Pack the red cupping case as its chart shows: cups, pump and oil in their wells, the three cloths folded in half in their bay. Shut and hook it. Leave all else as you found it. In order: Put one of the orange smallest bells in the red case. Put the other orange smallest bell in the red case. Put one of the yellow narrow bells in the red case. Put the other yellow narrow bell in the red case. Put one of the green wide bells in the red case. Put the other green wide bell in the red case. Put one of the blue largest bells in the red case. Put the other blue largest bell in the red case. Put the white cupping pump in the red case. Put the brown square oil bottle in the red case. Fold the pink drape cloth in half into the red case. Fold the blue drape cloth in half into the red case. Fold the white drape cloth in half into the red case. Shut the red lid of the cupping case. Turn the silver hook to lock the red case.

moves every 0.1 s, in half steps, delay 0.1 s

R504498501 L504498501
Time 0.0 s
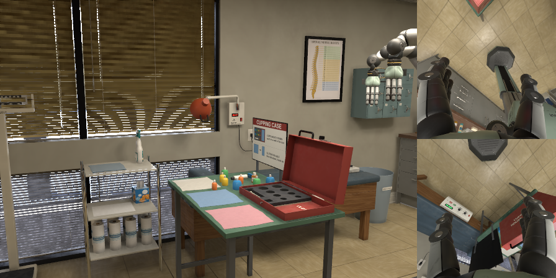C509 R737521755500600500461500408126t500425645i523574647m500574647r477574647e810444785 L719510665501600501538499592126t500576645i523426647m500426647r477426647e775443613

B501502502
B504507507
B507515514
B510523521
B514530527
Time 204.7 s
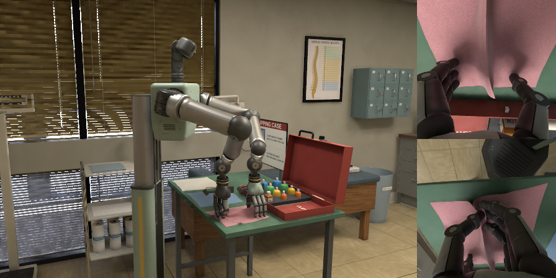C509 R516649645500600500462500592000t500488646i523497645m500506648r477497645e529538583 L557649660499600501462499593098t500553645i523439646m500438646r477437645e558541723

L503500493t500498500i500495500m500502501r500504502
L503500493t500493500i500503501m500502501r500505501
L501500494t500489500i500509501m500503501r500505501
L501502496t500488500i500511501m500503501r500506501
Li500507501
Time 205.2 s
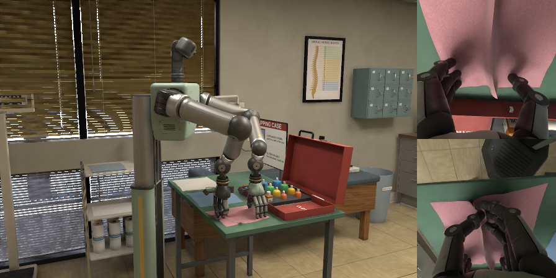C509 R516649645500600500462500592000t500488646i523497645m500506648r477497645e529538583 L558649659500600501462499593085t500549645i523440647m500446647r477444647e557541721

Li500504501
hold
Lt500499500
L499502504t500502500i500501500r500501500
L499496504t500503500m500498500
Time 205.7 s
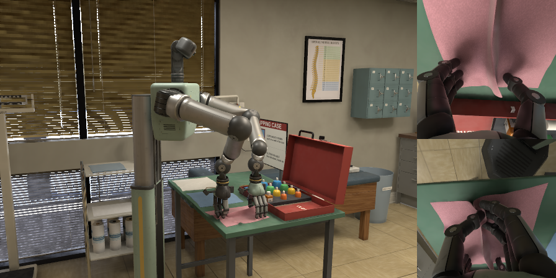C509 R516649645500600500462500593000t500488646i523497645m500506648r477496645e529538583 L558649658500600500462500593075t500541645i523445647m500448647r477447647e557541721

L497490505502498502500t500504500r500500499
L496492511t500513500i500502499m500500499
L492496518m500500499
L490498521
L490496521
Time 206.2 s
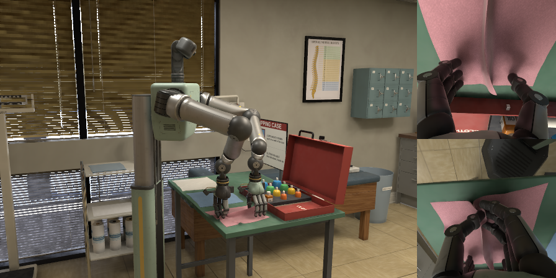C509 R516649645500600500462500592000t500488646i523497645m500506649r477496645e529537583 L557648661499600501462499592088t500553645i523448646m500447647r477447646e558540724

L492498518
L493500514e504492507
Le502492502
hold
L498498502
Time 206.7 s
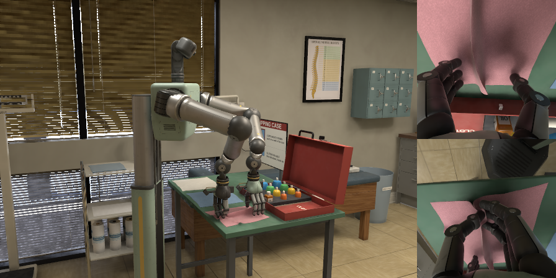C509 R516649645500600500462500593000t500488646i523497645m500506649r477496645e529538583 L556648664499600501462499592090t500554645i523448646m500447646r477447646e559539726

hold
Lt500496500i500503500m500502500r500503500
Lt500493500i500506500m500505500r500506500
Lt500494500m500505500
Lt500497500i500506500m500505500r500506500
Li500506500m500505500r500506500
Lt500499500i500506500m500505500r500506500
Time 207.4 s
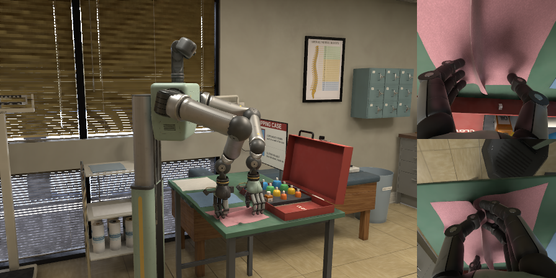C509 R516649645500600500462500592000t500488646i523497645m500506649r477496645e529538583 L556648664499600501462498592079t500549645i523454646m500452646r477454646e559539726

Lt500498500i500506500m500505500r500506500
Lt500496500i500505500m500505500r500505500
Lt500496500i500505500m500505500r500505500
Lt500496500i500505500m500505500r500505500
Lt500496500i500505500m500505500r500505500
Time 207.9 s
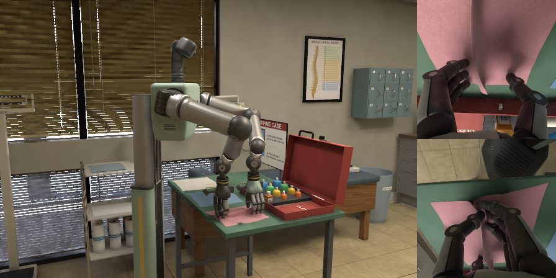C509 R516649645500600500462500592000t500488646i523497645m500506649r477496645e529538583 L556648664499600501462498592068t500546645i523463646m500460646r477462646e559539726

Lt500495500i500505500m500505500r500505500
Lt500495500i500505500m500505500r500505500
Lt500495500i500505500m500505500r500505500
Lt500495500i500504500m500505500r500505500
Lt500495500i500505500m500505500r500504500
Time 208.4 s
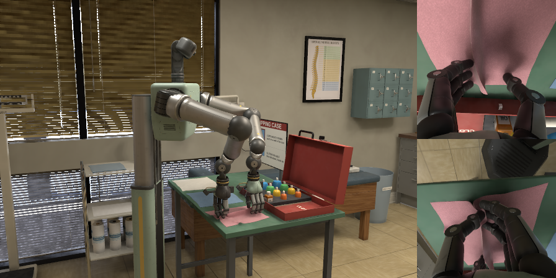C509 R516649645500600500462500592000t500488646i523497645m500506649r477496645e529538583 L556648664499600501462498592055t500540645i523469646m500467646r477469646e559539726

Lt500495500i500504500m500505500r500504500
Lt500495500i500504500m500505500r500504500
Lt500495500i500504500m500505500r500504500
Lt500495500i500504500m500505500r500504500
Lt500495500i500504500m500505500r500504500
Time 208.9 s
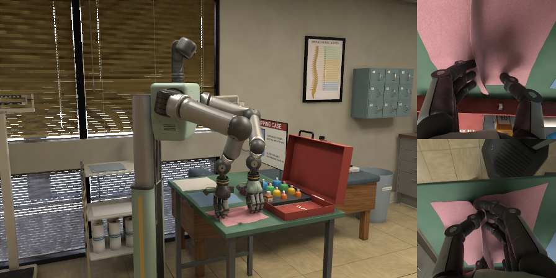C509 R516649645500600500462500592000t500488646i523497645m500506649r477496645e529538583 L556648664499600501462498592041t500533645i523475646m500474646r477475646e559539726

Lt500495500i500504500m500505500r500504500
Lt500495500i500504500m500505500r500504500
Lt500495500i500504500m500505500r500504500
Lt500495500i500504500m500505500r500504500
Lt500495500i500504500m500505500r500504500
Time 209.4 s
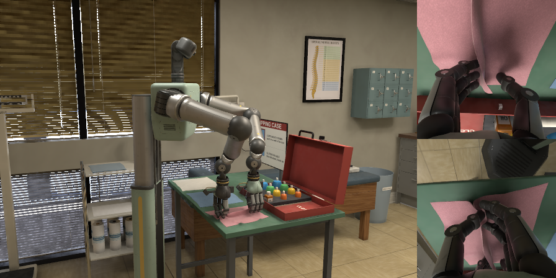C509 R516649645500600500462500592000t500488646i523497645m500506649r477496645e529538583 L556648664499600501462498592029t500527645i523480646m500481647r477480646e559539726

Lt500495500i500504500m500505500r500504500
Lt500495500i500504500m500505500r500504500
Lt500495500i500504500m500505500r500504500
Lt500495500i500504500m500505500r500504500
Lt500495500i500504500m500505500r500504500
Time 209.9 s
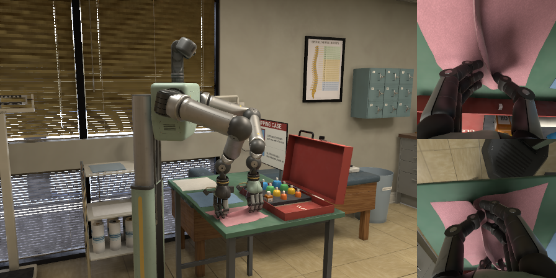C509 R516649645500600500462500592000t500488646i523497645m500506649r477496645e529538583 L556648664499600501462498592014t500520645i523486646m500488647r477486646e559539726

Lt500495500i500504500m500505500r500504500
Lt500495500i500505500m500505500r500504500
Lt500495500i500505500m500505500r500504500
Lt500495500i500505500m500505500r500504500
Lt500495500i500505500m500505500r500504500
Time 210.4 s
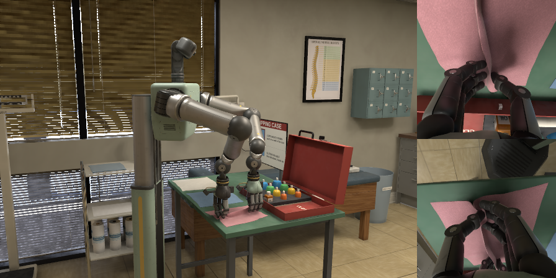C509 R516649645500600500462500592000t500488646i523497645m500506649r477496645e529538583 L556648664499600501462498592001t500513645i523493647m500495647r477492646e559539726

Lt500494500i500505500m500505500r500504500
Lt500494499i500505500m500505499r500504500
Lt500495499i500505500m500504498r500505500
Lt500498499m500504498r500505500
Lt500494497i500502499m500506497r500500499
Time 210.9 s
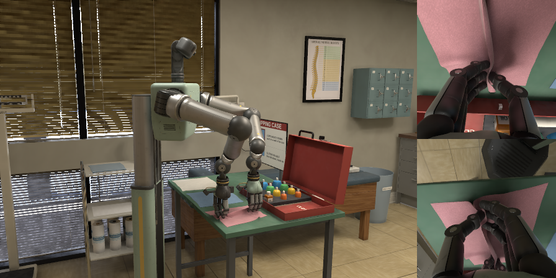C509 R516649645500600500462500592000t500488646i523497645m500506649r477496645e529538583 L556648664499600501462498592000t500512646i523499647m500494648r477498647e559539726

Lt500489496i500503498m500509497r500501499
Lt500486494i500505497m500511496r500503498
Lt500485494
Lm500512495
hold
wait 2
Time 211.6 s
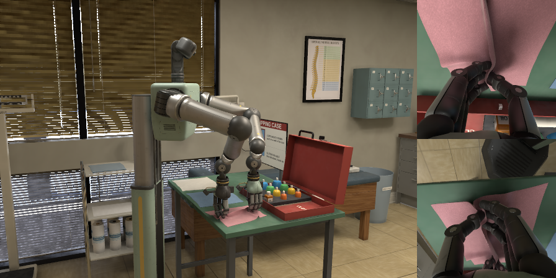C509 R516649645500600500462500592000t500488646i523497645m500506649r477496645e529538583 L556648664499600501461499592000t500510646i523501646m500493649r477501645e559539726

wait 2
R498490500 L498490502
R498478500 L498480502
R498466500 L500472502
R498460500 L500466500498500498500
R498460502 L500462500
R498458502e508466498 L498460502
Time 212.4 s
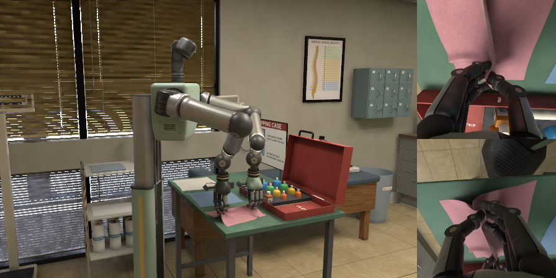C509 R516642645500600500462500592000t500488646i523497645m500506649r477497645e529534582 L556642664500600501461499592000t500509646i523501645m500493649r477501645e560536728

R498458502500502500500 L500462502500502500500
R498458500 L500462500
R498458500 L500462502
R500458502 L502462502
R503456503 L505460503
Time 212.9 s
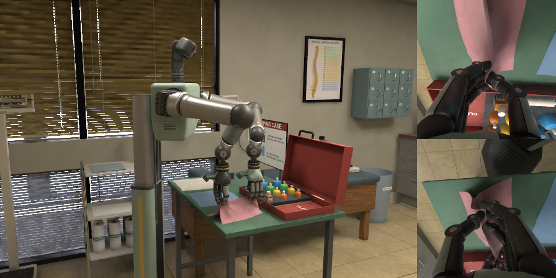C509 R517631645500600500463500593000t500489646i523496644m500506649r477497645e530525582 L556632664500600500462500593000t500509646i523501645m500492649r477501645e561530730

R505454505 L509458502e505460505
R508450507 L511456504e505446497
R510448506 L511454504e503450503
R510446506 L511454504e502464508
R510448508 L513456503e503462503
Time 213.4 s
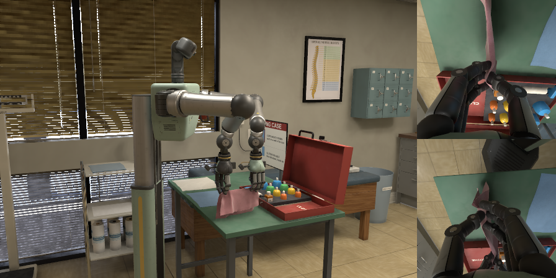C509 R519616646500600500463500593000t500489646i523496644m500506649r477497645e531513582 L559619664500600500462500593000t500509646i523501645m500492649r477501645e563517731

R510452506 L513460505500500500500e501452504
R511454506 L513460503e498458502
R507466505e497462503 L507470505e499478504
R503474503e499462506 L505478503e497486505
R501486504 L502488502
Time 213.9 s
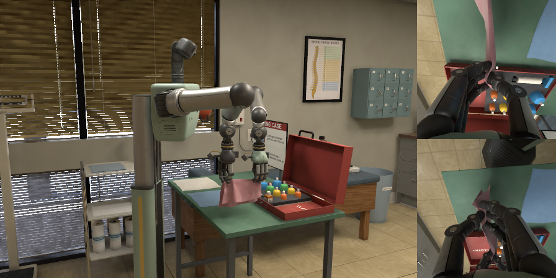C509 R522605648500600500463500593000t500489646i523496644m500506649r477497645e530502582 L562609665500600500462500593000t500509646i523501645m500492649r477501645e563508732

hold
hold
hold
hold
hold
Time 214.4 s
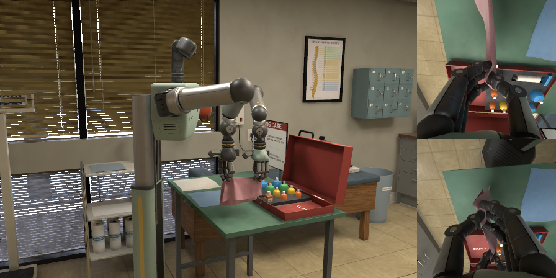C509 R523604648500600500463500593000t500489646i523496644m500506649r477497645e530502583 L563608665500600500462500593000t500509646i523501645m500492649r477501645e563508732

hold
hold
hold
hold
hold
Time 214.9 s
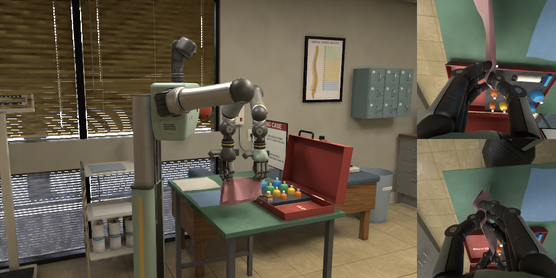C509 R523604648500600500463500593000t500489646i523496644m500506649r477497645e530502582 L563608665500600500462500593000t500509646i523501645m500492649r477501645e563508732

B503501499
B513503495
B525505490
B534507486
B537508485
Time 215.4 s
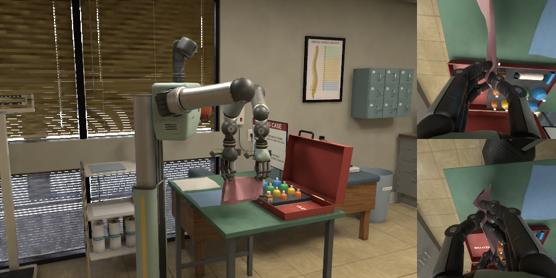C509 R528604647500600500464500593000t500489646i523496644m500506649r477497645e537502580 L569608663500600500464500593000t500509646i523501645m500492649r477501645e574508729

B533507487
B524505490
B510502495
hold
L488494503
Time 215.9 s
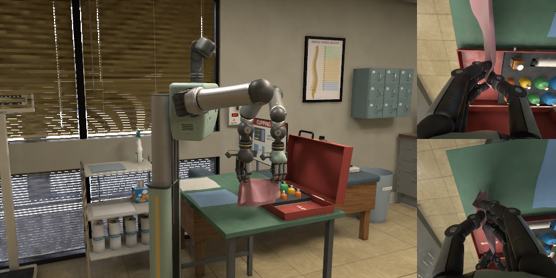C509 R542604644499600500468499595000t500489646i523496644m500506649r477497645e545501579 L583609659499600500467500595000t500509646i523501645m500492649r477501645e586508726

hold
hold
hold
hold
hold
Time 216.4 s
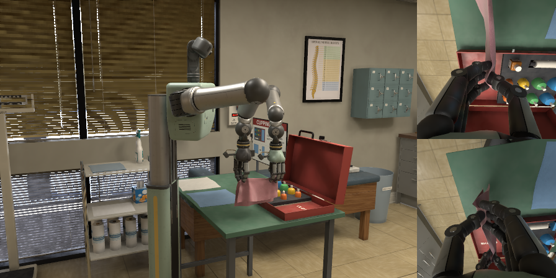C509 R541604644500600500468500595000t500489646i523496644m500506649r477497645e544502578 L582609659500600500467500595000t500509646i523501645m500492649r477501645e585508726

hold
hold
hold
hold
hold
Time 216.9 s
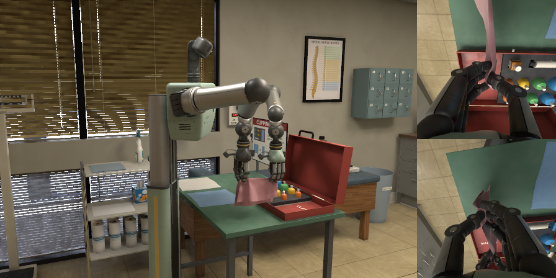C509 R540604644500600500468500595000t500489646i523496644m500506649r477497645e544502578 L582608659500600500467500595000t500509646i523501645m500492649r477501645e585508726

hold
hold
hold
hold
R507498503 L507498503
R515498503498500498500 L515498503498500498500
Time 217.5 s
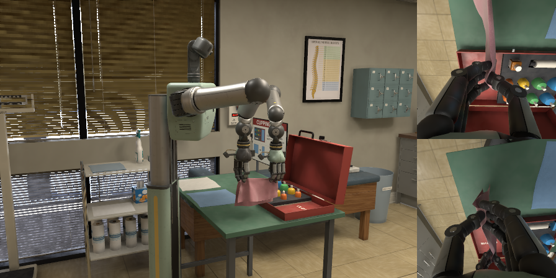C509 R541604644500600500468500595000t500489646i523496644m500506649r477497645e544502578 L582608659500600500468500595000t500509646i523501645m500492649r477501645e585508726

R523498503 L523500503
R529498504496498499500 L530500506496498499500
R538500504493498497500 L536498507493498497500
R544498505493498497500e512478528 L545498509493500497500
R550498505493500497500e512464534 L553498509493498497500
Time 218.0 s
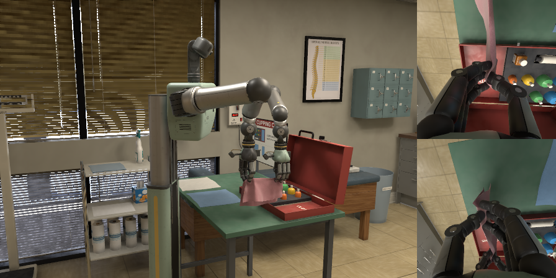C509 R549604645501600496467504594000t500489646i523496644m500506649r477497645e547499583 L590608659501600496467504594000t500509646i523501645m500492649r477501645e586508730

R559498506493498495500e513478534 L559498508493498497500
R563498507493498495500e513488534 L563498509493498495500
R567498506491498498500e516494535 L567500508493498495500
R569498506491498496500 L567500508491498496500
R567498506491498496500 L567498508491498496500
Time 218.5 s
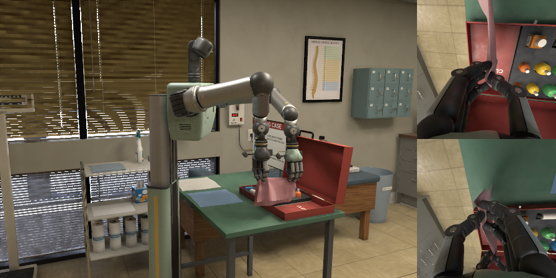C509 R567604646504599489465511593000t500489646i523496644m500506649r477497645e551495593 L608608661504599489465511593000t500509646i523501645m500492649r477501645e586509735

R567498506491498496500 L568498510491498496500
R564496504491498496500 L565498508491498496500
R562498505493498495500 L563498507493498495500e502504498
R558498504493498495500 L560498505493498495500e501502494
R552498503493498495500 L552498505493500497500
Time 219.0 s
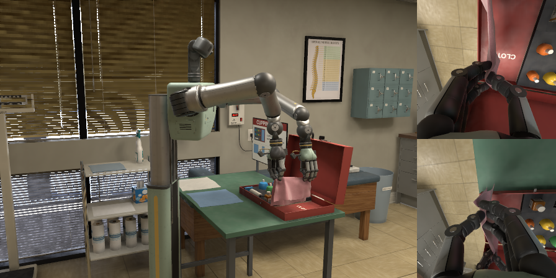C509 R584604647507598482464519591000t500489646i523496644m500506649r477497645e554495602 L625608663507598482464519591000t500509646i523501645m500492649r477501645e587511737

R544498503493498497500 L544498507495500497500
R537496502495500497500 L538496504495498497500
R527500502497500497500 L528500504495498497500
R520500500 L521498504
R512500499498500498500 L515498501498500498500
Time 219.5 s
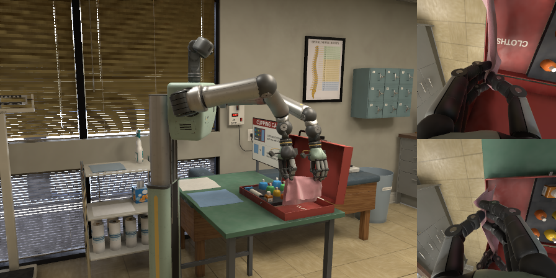C509 R597604648509597477463524590000t500489646i523496644m500506649r477497645e556497610 L637608664509597477464525590000t500509646i523501645m500492649r477501645e587512736

R504498499 L506498499
hold
hold
hold
R499500496498500498500 L499500496
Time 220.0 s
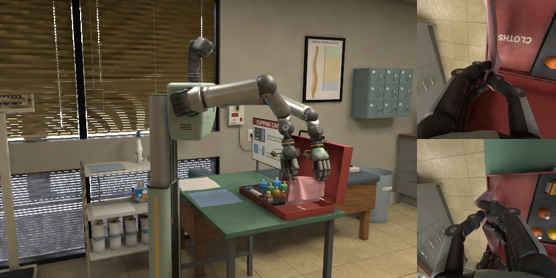C509 R599604648510597476463526589000t500489646i523496644m500506649r477498645e557497612 L640608664510597476464526589000t500509646i523501645m500492649r477501645e587513735

R500502492 L500502492498500498500
R502504483496500499500 L503504485495500497500
R505504476493500497500e500496508 L506504480493500495500
R508506472491500496500e500498510 L509506474491500496500
R509506467489500494500e501504506 L510506469491498496500
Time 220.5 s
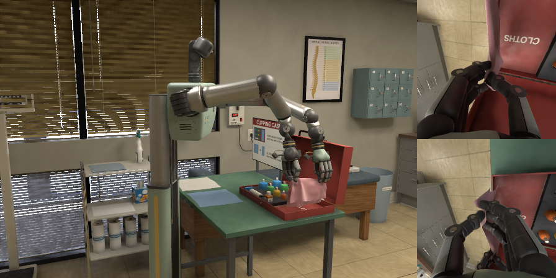C509 R601606643512595471464531588000t500489646i523496644m500506649r477498645e557497613 L642610660512595471464531588000t500509646i523501645m500492649r477501645e587515734

R509508465489500494500 L511508467489498496500
R509508465490500494500 L511508467489500494500
R508512470491500496500 L508512472489500494500
R507514474489500496500 L507514476491500496500
R504520481 L504520483495500497500
